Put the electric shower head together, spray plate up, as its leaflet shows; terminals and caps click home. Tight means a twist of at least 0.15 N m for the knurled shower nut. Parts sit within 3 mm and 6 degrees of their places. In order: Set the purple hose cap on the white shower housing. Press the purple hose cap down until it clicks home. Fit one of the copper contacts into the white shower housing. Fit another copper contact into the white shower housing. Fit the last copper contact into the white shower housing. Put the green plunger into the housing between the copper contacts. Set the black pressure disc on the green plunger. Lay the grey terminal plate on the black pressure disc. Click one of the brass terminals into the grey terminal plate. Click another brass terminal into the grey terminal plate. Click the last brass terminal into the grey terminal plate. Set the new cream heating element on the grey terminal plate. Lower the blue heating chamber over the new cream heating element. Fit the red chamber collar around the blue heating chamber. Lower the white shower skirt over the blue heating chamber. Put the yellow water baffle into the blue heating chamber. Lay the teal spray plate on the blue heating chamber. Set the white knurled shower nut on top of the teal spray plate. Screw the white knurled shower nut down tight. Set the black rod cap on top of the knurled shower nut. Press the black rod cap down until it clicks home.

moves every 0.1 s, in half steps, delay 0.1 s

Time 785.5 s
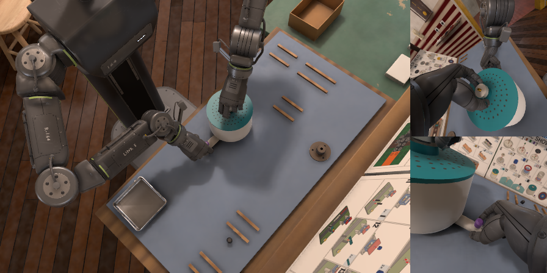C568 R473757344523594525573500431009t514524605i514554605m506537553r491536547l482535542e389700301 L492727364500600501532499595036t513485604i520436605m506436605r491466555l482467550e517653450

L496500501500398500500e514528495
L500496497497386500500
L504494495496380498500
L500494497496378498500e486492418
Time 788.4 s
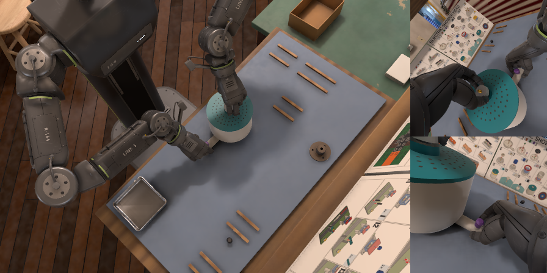C568 R473757344524594525573500431009t513525604i513555605m506537553r491536547l482535542e389700301 L492727363500600501469499595021t514479604i520445605m505445605r492466551l482467546e517652446

L496498501497596500500
L496498501497596500500
L496498501498596501500t500476492r499499499l500499499
L496498501498598501500
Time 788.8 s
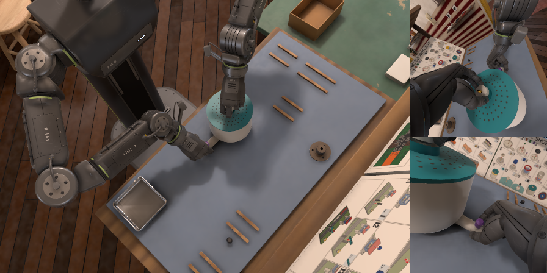C568 R473757344524594525573500431009t513525604i513555605m506537553r491536547l482535542e389700301 L492727363501600501525499597021t514479604i520445605m505445605r492466549l482466544e520659452

L497498502498598501500
L495498504498598501500r500499499
L495498504498598501500e502540443
L495498504498596501500
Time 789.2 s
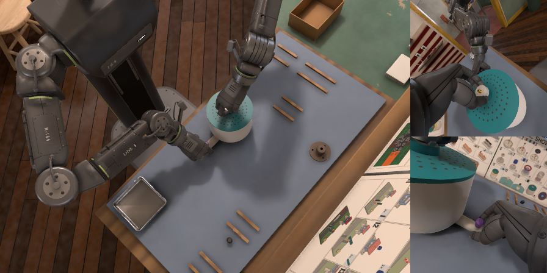C568 R473757344523594525573500431009t513525604i513555605m506537553r491536547l482535542e389700301 L492727363500600501574499567021t514479604i520445605m505445605r491465548l482465543e522670448

L495498504498596501500e491512424
L495498504500594500500t499476492r500499499e485496424
L497498502500584500500e479478423
L497498502499568498500e478468434
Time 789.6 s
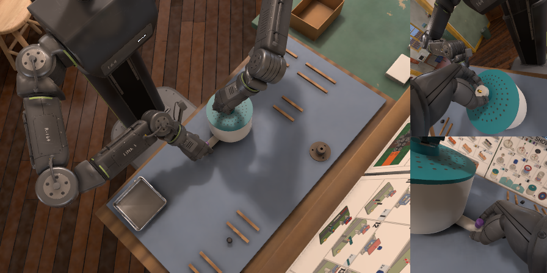C568 R473757344523594525573500431009t513525604i513555605m506537553r491536547l482535542e389700301 L492727363499600500599501516021t514479604i520445605m505445605r492464547l482465543e522673437

L497498502499542498500
hold
hold
L498498501500502497500
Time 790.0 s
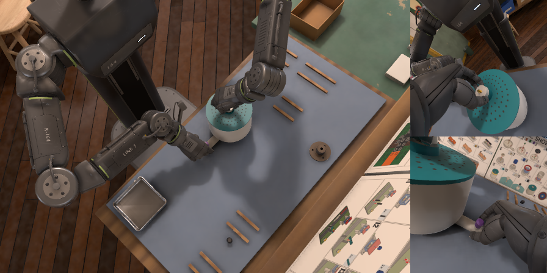C568 R473757344523594525573500431009t513524604i513555605m506537553r491536547l482535542e389700301 L491726363499600500599501485021t513479604i520445605m505445605r492464547l482465543e519669429

hold
hold
L500498503t498481494i499508497m500508497
Lt499494498i500503499m500503499e496490495
